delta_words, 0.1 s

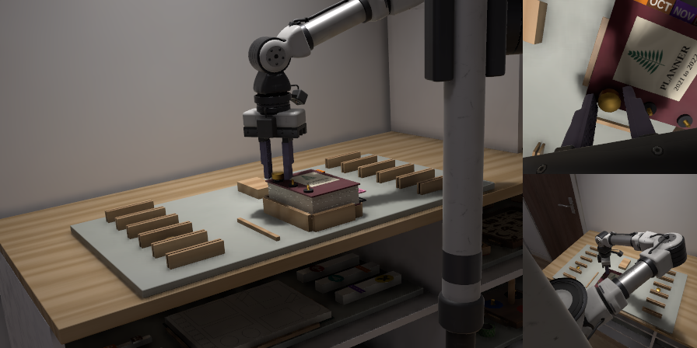R 6 319 1210, 0 100 1, 90 1 -43, 31. Base. Camera 418, -2 26 97, 100 8 0

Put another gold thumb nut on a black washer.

R up 12 tipaway 0 open 7 B500500500
